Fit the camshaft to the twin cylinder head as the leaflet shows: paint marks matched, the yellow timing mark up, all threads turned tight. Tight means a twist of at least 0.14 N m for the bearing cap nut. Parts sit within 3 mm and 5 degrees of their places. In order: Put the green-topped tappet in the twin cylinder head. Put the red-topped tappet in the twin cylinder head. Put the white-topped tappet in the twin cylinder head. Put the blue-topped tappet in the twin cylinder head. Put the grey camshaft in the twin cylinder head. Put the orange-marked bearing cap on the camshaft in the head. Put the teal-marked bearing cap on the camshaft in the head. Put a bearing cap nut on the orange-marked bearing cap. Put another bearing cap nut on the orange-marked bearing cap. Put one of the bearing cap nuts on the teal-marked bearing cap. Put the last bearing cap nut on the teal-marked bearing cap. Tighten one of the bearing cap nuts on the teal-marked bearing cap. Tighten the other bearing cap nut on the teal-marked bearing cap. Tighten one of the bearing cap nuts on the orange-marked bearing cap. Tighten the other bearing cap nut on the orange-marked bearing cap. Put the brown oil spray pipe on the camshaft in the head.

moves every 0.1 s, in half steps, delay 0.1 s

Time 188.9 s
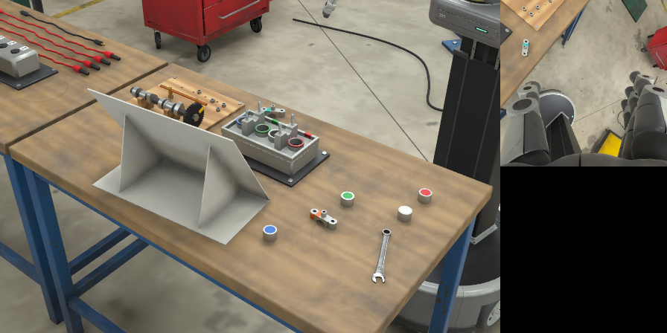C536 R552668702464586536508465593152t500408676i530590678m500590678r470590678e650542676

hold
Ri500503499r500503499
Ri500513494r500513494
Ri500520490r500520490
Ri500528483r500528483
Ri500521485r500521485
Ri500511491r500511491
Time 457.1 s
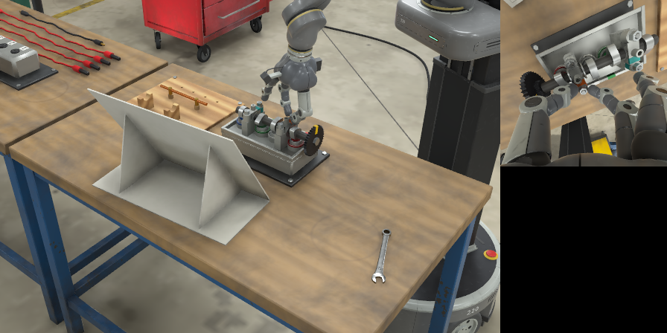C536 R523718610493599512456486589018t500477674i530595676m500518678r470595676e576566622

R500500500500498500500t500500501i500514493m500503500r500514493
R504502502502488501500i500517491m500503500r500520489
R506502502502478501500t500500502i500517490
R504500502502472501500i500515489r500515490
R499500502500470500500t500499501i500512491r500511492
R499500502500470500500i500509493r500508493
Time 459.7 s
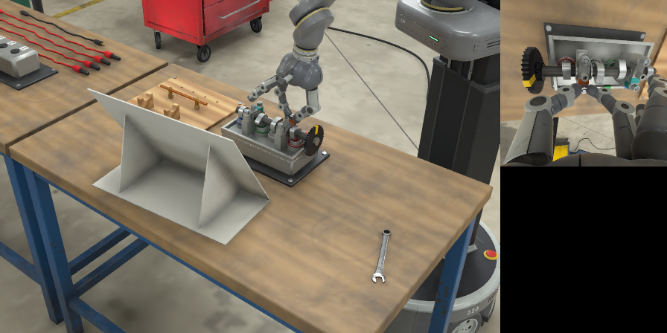C536 R524718611488599509423485562007t500485674i530613666m500514678r470613666e576564626

Ri500492505r500492505
R499500502500506500500i500492505r500492505
R499500502500510500500i500492505m500469483r500492505
R500502500502516501500i500494503r500493503
R500500500502520501500
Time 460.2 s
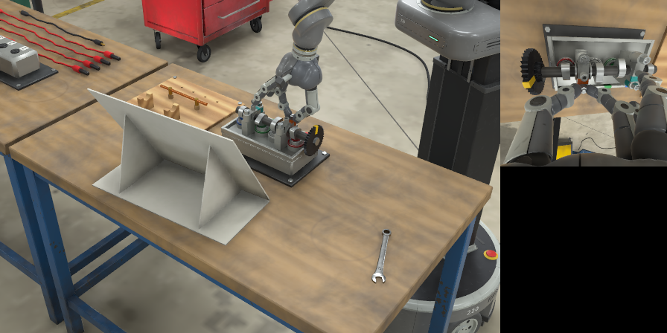C536 R524718611489599509425485565007t500484675i530601674m500514678r470601674e576564626

R500500500500522500500
R499502502499524502500i500498501r500498501
R499500502501524503500
R500500500502524501500
R498502499500522500500
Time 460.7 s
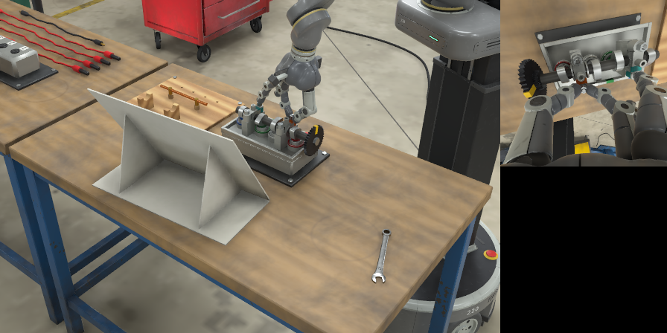C536 R524718611491599512441485579007t500484675i530596676m500514678r470595676e577565623

R498502499500520500500
R498502499502516501500
R498502499502510501500
hold
hold
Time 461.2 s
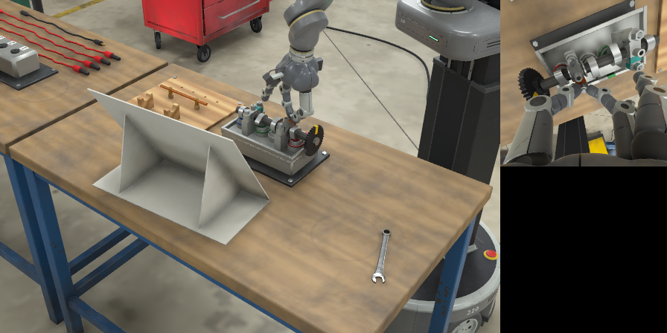C536 R524718611493599514454485587007t500484675i530596676m500514678r470595676e577566621

R500500500500500500500
hold
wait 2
Rt500514494i500499500m500474487
Rt500505498m500490496
Rt500499500i500501500m500501500
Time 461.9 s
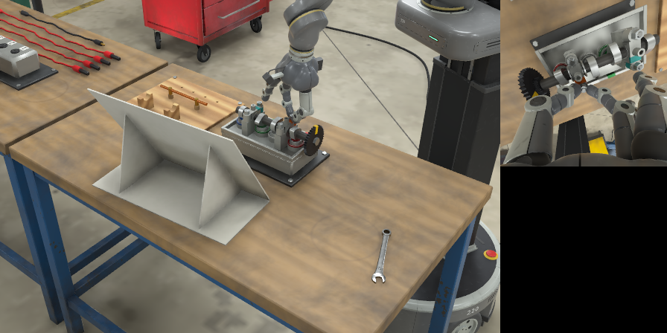C536 R524718611493599513453485587008t500484675i530595676m500514678r470595676e577566622

Rt500498500i500501500m500502500
Rt500497500m500502500
Rt500496500m500503499
hold
Rt500497500m500502500
Rt500498500
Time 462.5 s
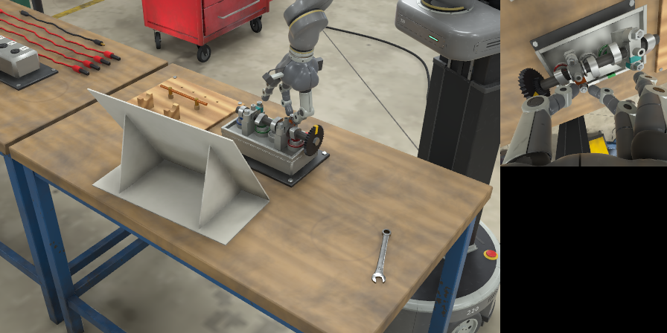C536 R524718611493599514454485587017t500479675i530596676m500519678r470595676e577566621

Rt500499500
Ri500508496m500501500r500508496
Ri500516491r500518490
Rt500499501i500517490r500520488
R500498500i500514490r500518488
R510478491497494507500i500512491r500513490
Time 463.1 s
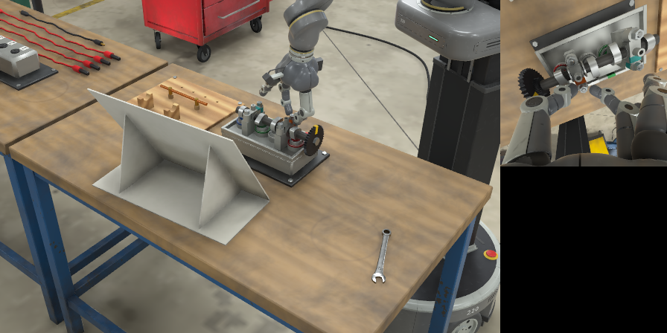C536 R524718611493599514454485587020t500477675i530611668m500521678r470613666e577566621

R520456482495486513500t500497500i500511491m500503500r500509493
R532442474491478516500
R536444470489474517500i500504496r500503498
R536458470488474519500
R538476470488474519500
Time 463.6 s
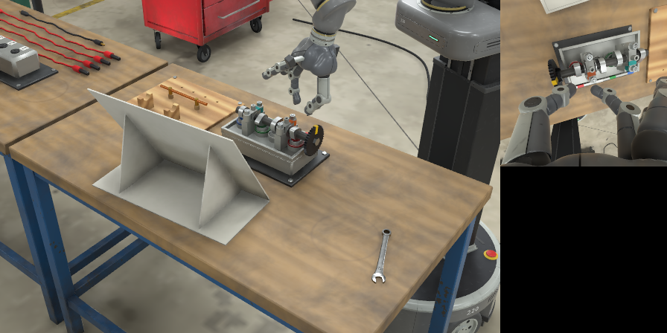C536 R530705604478598503441484579026t500474676i530624658m500523678r470625657e591556626

R538498470486474518500
R534516471487476516500
R524526478489482511500r500502498
R516530487493490506500
R506522496497496503500
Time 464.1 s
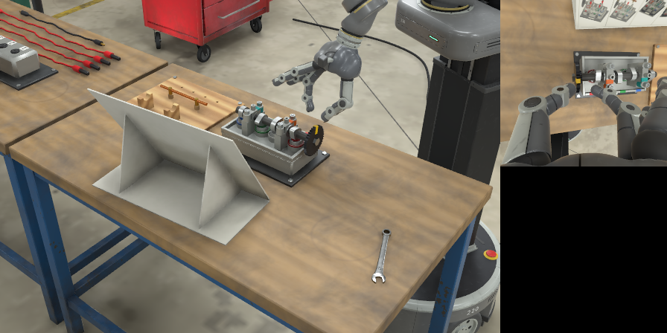C536 R539708597466593486428483567026t500474676i530624657m500524678r470623659e601553624

R503510499
R502504501
hold
hold
R500518500
